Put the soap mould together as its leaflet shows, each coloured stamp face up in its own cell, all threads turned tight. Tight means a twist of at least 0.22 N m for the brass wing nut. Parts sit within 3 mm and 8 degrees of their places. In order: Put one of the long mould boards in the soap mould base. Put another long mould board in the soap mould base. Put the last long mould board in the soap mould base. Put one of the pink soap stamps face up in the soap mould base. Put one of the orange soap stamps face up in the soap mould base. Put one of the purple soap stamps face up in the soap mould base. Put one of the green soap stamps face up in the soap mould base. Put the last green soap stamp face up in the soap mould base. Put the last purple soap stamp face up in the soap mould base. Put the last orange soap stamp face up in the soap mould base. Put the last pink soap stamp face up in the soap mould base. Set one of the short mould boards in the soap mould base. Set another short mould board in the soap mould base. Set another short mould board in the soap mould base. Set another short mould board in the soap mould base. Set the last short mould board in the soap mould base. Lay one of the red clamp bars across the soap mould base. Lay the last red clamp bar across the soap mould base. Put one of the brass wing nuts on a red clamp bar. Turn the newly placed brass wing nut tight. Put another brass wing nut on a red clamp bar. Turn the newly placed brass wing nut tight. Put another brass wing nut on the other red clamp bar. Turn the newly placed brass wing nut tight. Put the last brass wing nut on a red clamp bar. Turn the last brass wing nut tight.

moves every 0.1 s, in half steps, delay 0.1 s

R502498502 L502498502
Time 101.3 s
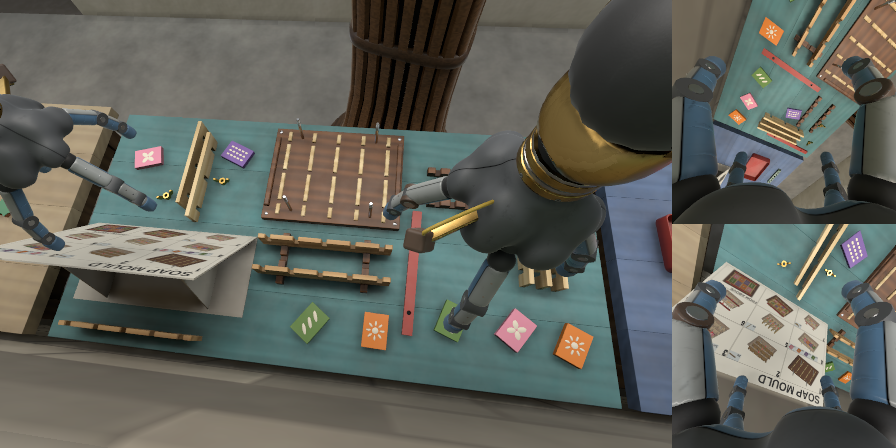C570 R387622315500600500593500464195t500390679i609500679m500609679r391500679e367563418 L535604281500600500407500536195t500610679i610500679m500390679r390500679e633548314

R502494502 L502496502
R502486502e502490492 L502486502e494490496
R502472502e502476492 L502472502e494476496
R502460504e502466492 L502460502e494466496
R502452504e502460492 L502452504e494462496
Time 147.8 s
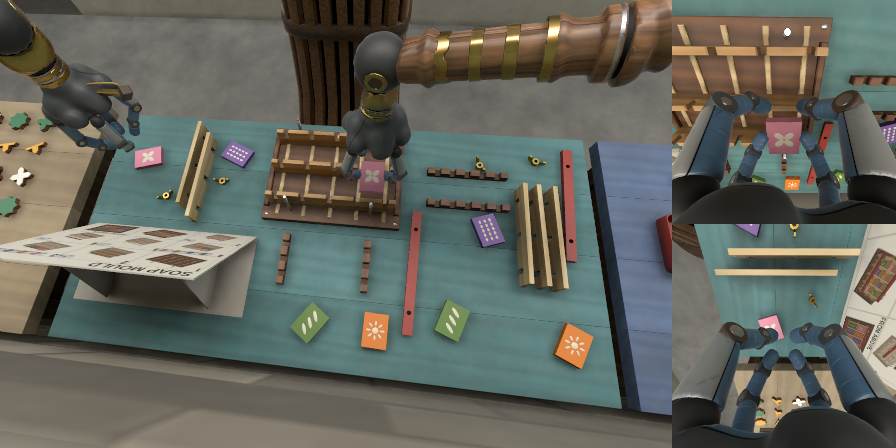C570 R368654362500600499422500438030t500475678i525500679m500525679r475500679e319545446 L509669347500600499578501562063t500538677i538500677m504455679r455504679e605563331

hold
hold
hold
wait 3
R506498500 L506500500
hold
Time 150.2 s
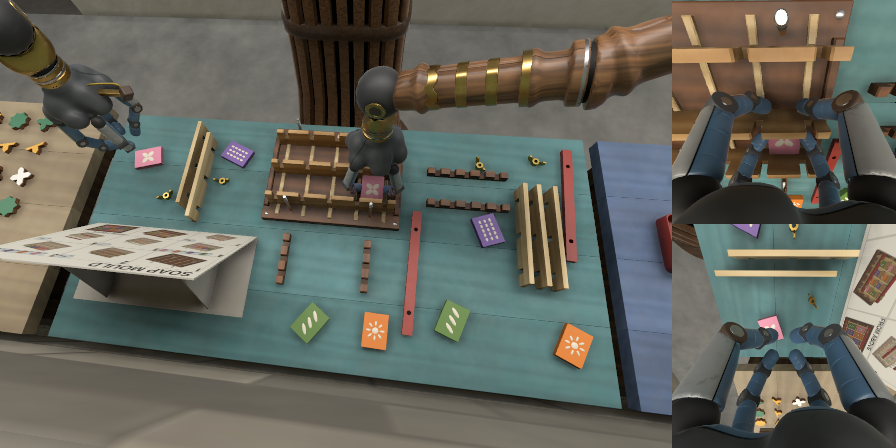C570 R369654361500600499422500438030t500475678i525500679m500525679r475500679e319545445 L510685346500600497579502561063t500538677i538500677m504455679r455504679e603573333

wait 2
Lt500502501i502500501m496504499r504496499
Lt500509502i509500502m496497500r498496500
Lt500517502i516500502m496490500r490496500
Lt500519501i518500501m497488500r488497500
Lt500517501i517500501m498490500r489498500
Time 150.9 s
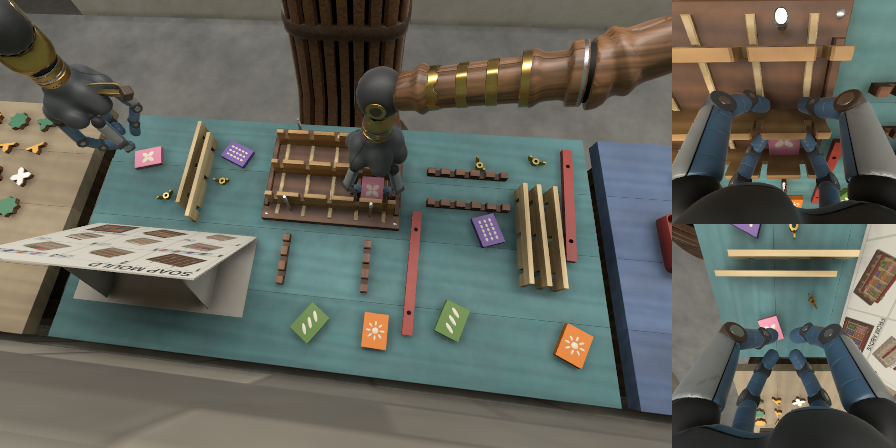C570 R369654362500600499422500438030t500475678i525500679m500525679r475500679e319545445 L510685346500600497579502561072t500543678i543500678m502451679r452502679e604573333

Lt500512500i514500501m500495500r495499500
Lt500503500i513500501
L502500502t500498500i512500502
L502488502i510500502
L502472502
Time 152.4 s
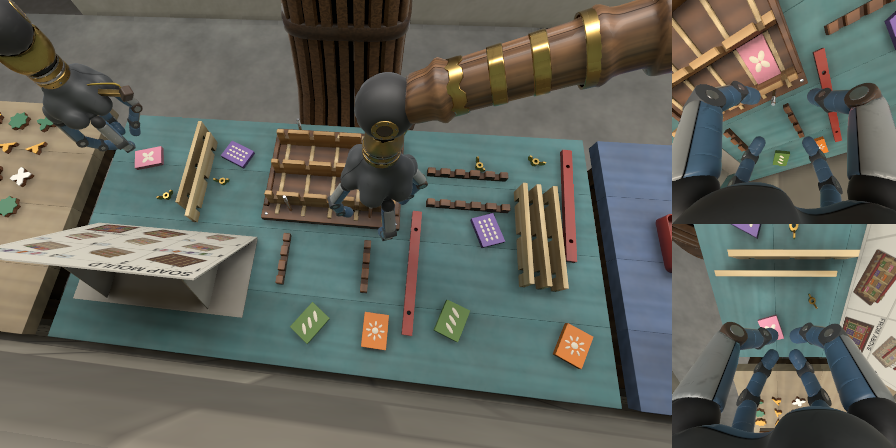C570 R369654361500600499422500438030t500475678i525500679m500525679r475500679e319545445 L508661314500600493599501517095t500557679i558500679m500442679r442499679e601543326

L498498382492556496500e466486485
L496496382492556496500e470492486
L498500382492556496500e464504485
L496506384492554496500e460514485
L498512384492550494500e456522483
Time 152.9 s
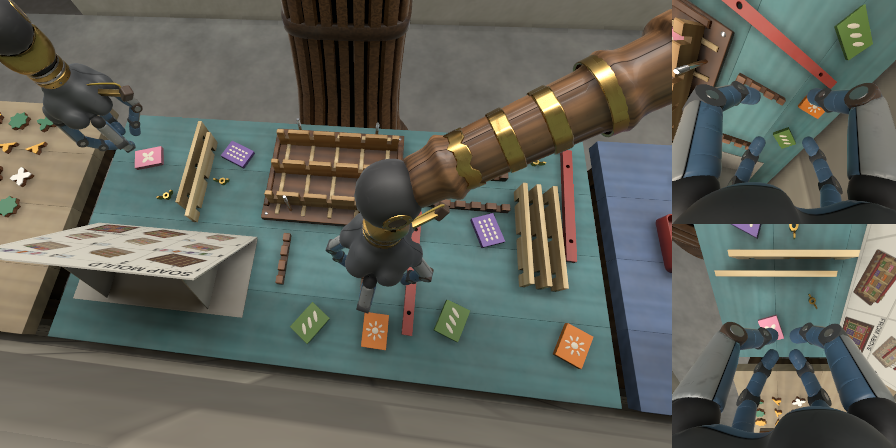C570 R369654362500600499422500438030t500475678i525500679m500525679r475500679e319545445 L506661280499599488593497463095t500557679i558500679m500442679r442499679e592539322

L498524388492548494500e450538483
L499542402492542494500e448552485
L499560420494534496500e448564489
L501568448494526496500e454562493
L504566476494520496500e468554498
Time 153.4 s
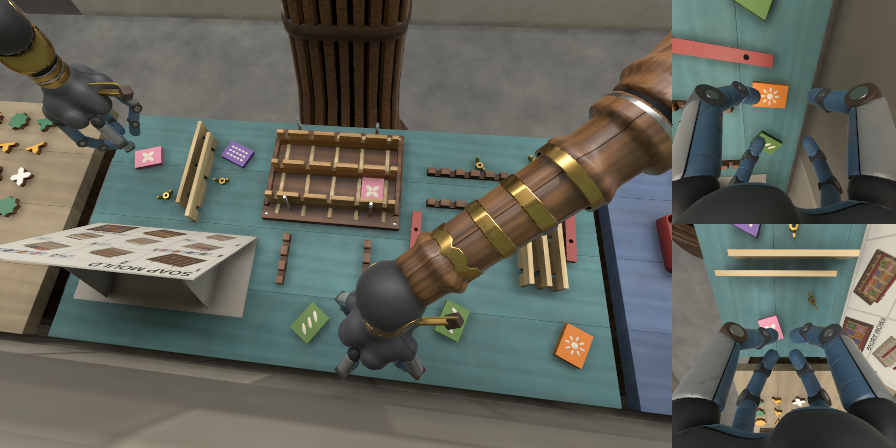C570 R369654361500600499422500438030t500475678i525500679m500525679r475500679e319545445 L505670251498599485568491428095t500557679i557500679m500442679r442499679e579550318

L502548492494512498500e482540502
L504532500496506500500e486526500
L504518506e494516502
hold
hold
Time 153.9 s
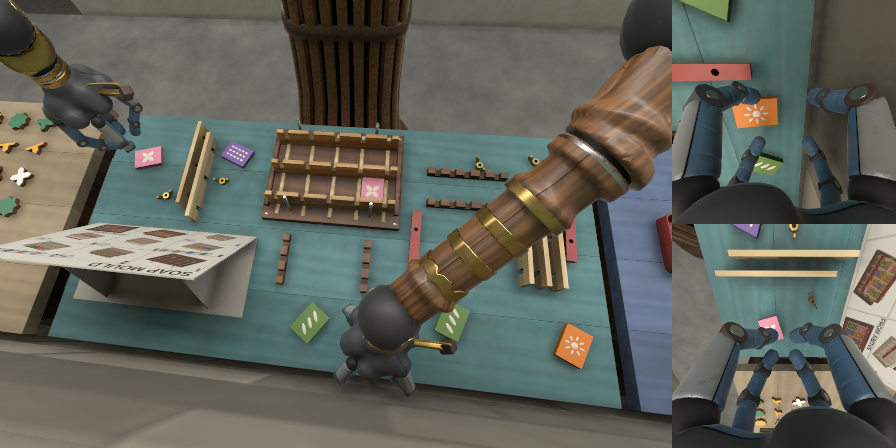C570 R369654362500600499422500438030t500475678i525500679m500525679r475500679e319545445 L505682247498599483560488421095t500557679i557500679m500442679r442499679e575558318

hold
L500506502
L500516504
L500524504498502500500
L500528502
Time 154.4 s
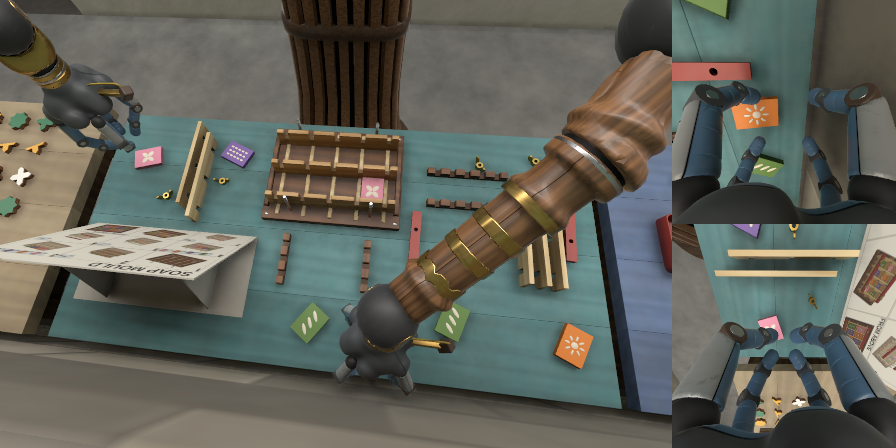C570 R369654362500600499422500438030t500475678i525500679m500525679r475500679e319545445 L505684247498598483560488421095t500557679i557500679m500442679r442499679e574560318

L500524504
L500514504500500500500
L502506502
hold
hold
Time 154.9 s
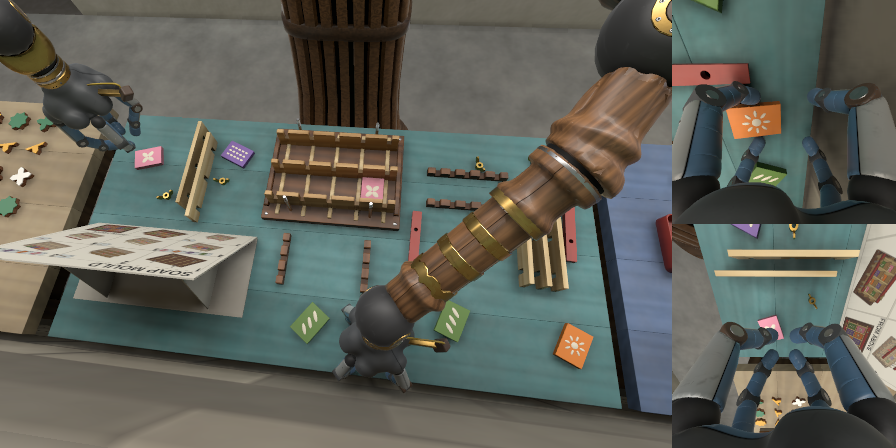C570 R369654362500600499422500438030t500475678i525500679m500525679r475500679e319545445 L505689247498598483559487420095t500557679i557500679m500443678r442499679e572564319

Lt500495500i495500500m500505500r506501500
Lt500489500i489500500m500511500r511501500
L502498502t500488500i489500500m500511500r512500500
Lt500488500i488500500m500511500r512500500
Lt500501500i499500500m500501500r501500500
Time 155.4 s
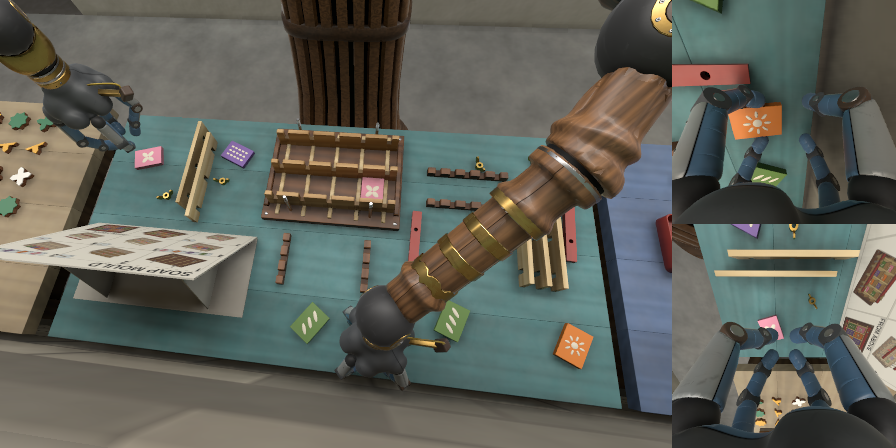C570 R369654361500600499422500438030t500475678i525500679m500525679r475500679e319545445 L505690247498598483559487420076t500546679i549501679m499451679r453500679e573564319

Lt500500499i496499498m501504498r502500498
hold
L502496502t500495499i492498498m501508498r506500498
L502486502
L502472502m502507499r504500500e502482498
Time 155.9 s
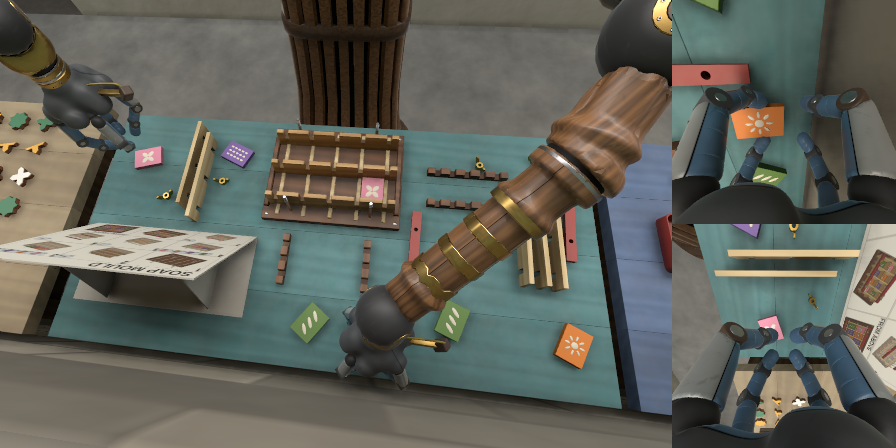C570 R369654362500600499422500438030t500475678i525500679m500525679r475500679e319545445 L505689247498598482559487420070t500543678i546502678m498453678r458500677e573564319

L502456506e506470496
L500442512502498500500e510462496
L498428528502498498500e514450496
L495420546502500498500e520442498
L489424572504500498500e524442502
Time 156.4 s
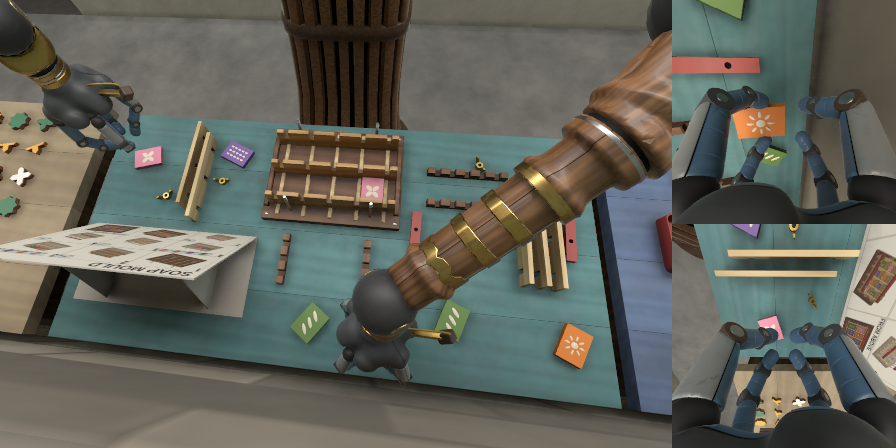C570 R369654361500600499422500438030t500475678i525500679m500525679r475500679e319545445 L504674251498598482560487421067t500541678i545503678m497454678r461500677e577553318

L485438596506498496500e516444502
L484460610e508454502
R502498502e500500492 L482480620506500496500e504470502
Re500504492 L482492624506500494500e494484498
L482498624506498494500e492490498
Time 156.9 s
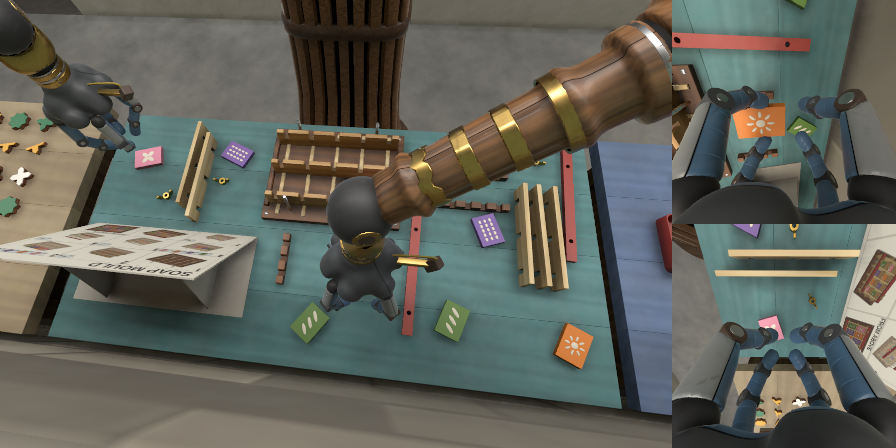C570 R369654362500600499422500438030t500475678i525500679m500525679r475500679e319545445 L499662280502599485560487421067t500541678i545503678m497454678r461500677e582538319

L482498624506498496500e486498496
L482500626506498496500e482502494
L480502624506498496500e472508492
L482506620e468514490
L486506606504500496500e468516492
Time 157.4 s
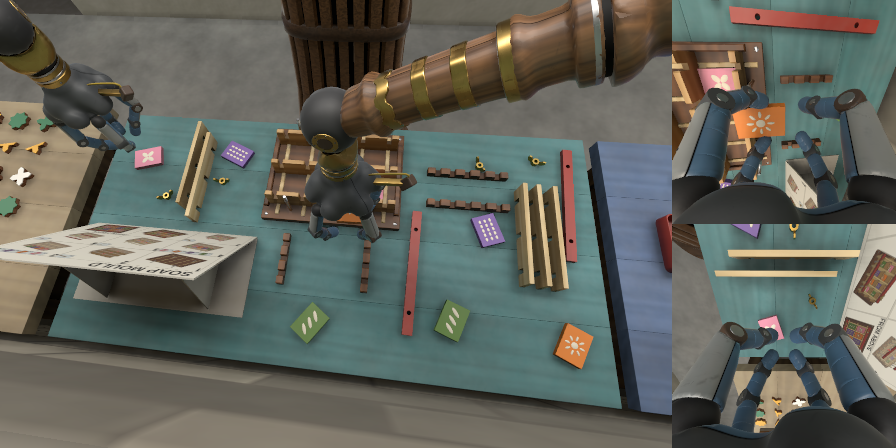C570 R369654362500600499422500438030t500475678i525500679m500525679r475500679e319545445 L494662314506599488561487422067t500541678i545503678m497454678r461500677e579536318

L487508588e468518490
L493518560
L497520534502500500500
L500528518
L502522506
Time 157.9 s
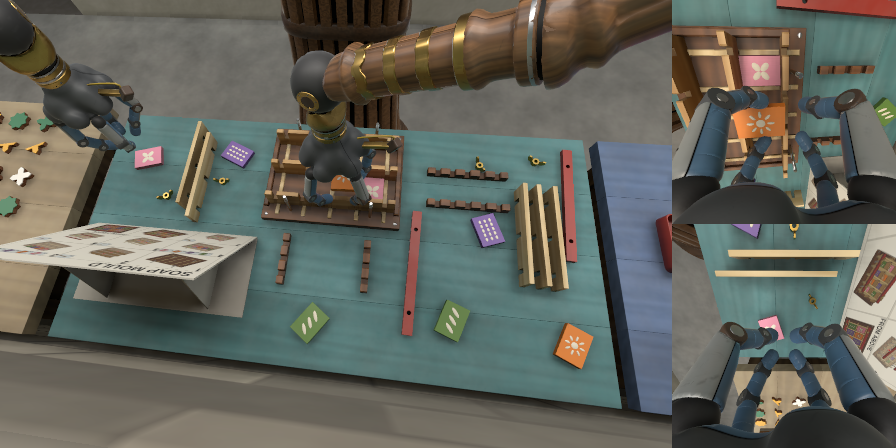C570 R369654362500600499422500438030t500475678i525500679m500525679r475500679e319545445 L491667331507599490561487422067t500541678i545503678m497454678r461500677e572542316

L502514502
hold
hold
hold
hold
L502504502502500498500
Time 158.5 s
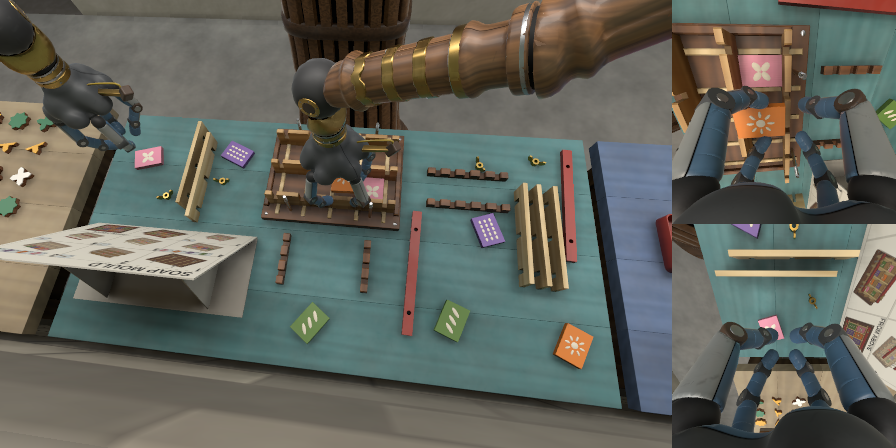C570 R369654362500600499422500438030t500475678i525500679m500525679r475500679e319545445 L491669331507599490561488422067t500541678i545503678m497454678r461500677e572544316

L500510500504498496500
L500512500
L502514502500500498500
L502522502
L502528502e490516498
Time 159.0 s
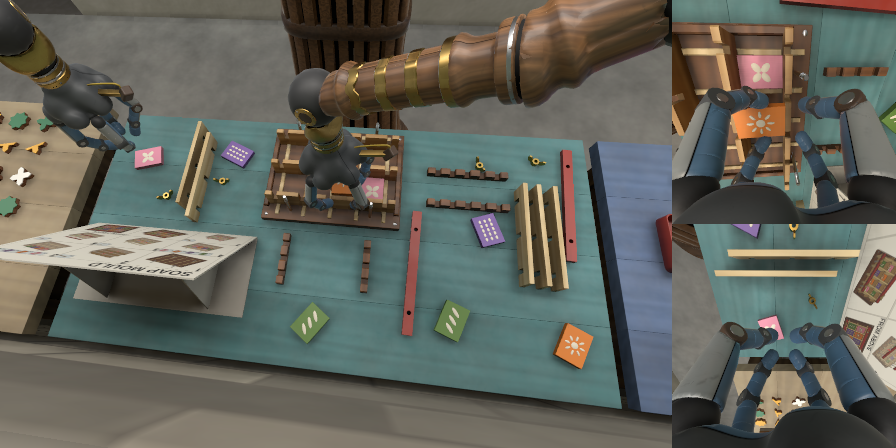C570 R369654362500600499422500438030t500475678i525500679m500525679r475500679e319545445 L491673331510599492561487422067t500541678i545503678m497454678r461500677e570547316

L504530502
L502530502
L502528502
L502526504
L502518502
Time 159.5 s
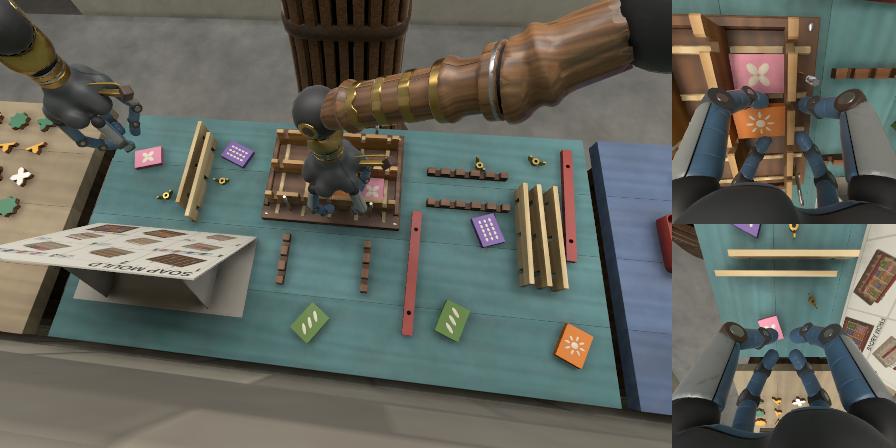C570 R369654362500600499422500438030t500475678i525500679m500525679r475500679e319545445 L491682331510599492561487422067t500541678i545503678m497454678r461500677e568552316

L502510502
L502504502
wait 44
Lt500502500i497497499m503503499r498500500
Lt500507501i502497500m503498500r492500501
Lt500512501i508497500m503493500r487500501
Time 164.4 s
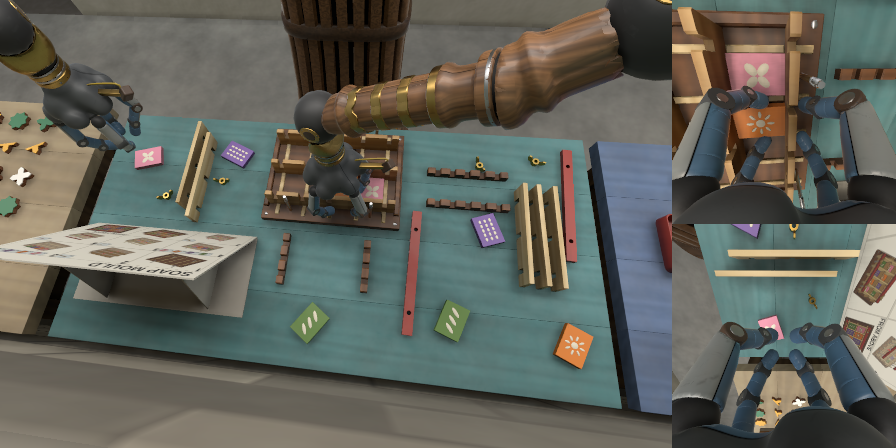C570 R369654362500600499422500438030t500475678i525500679m500525679r475500679e319545445 L491684331510599491561487422067t500541678i545503678m497454678r460500677e567555316

Lt500511501i508497500m503492500r487500501
Li508498500m503492500
Li504499501m502494501r496500501
L502496502i501500500m501495501
L502484502
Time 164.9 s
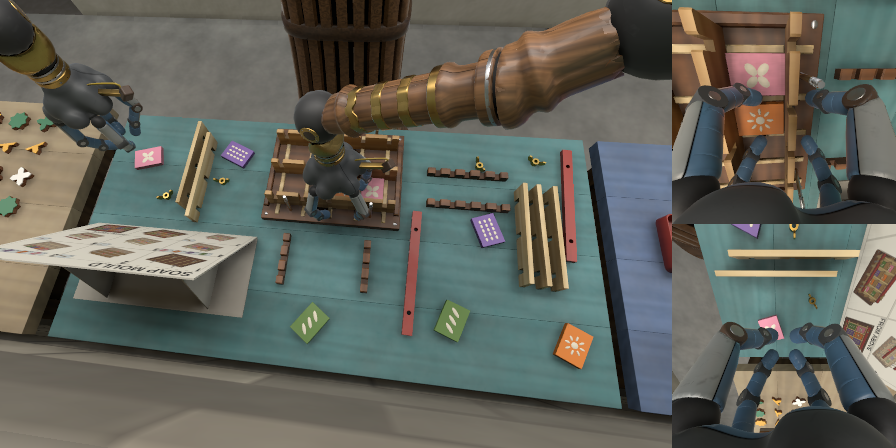C570 R369654362500600499422500438030t500475678i525500679m500525679r475500679e319545445 L491684331510599492561487422088t500554679i555500679m500446678r446500678e567555316

L502468502i499500500m500499500
L502450502m499502500e506464498
L502438502e504454498
L502448500e506460498
L502466502m500501500
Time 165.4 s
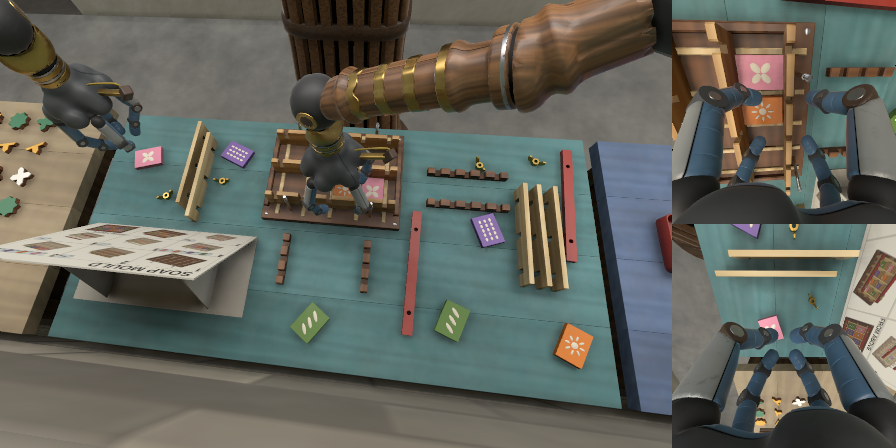C570 R369654362500600499422500438030t500475678i525500679m500525679r475500679e319545445 L491673331510599491561487422090t500554679i554500679m500445679r446500679e569547316

L502484502
L502494500
hold
hold
hold
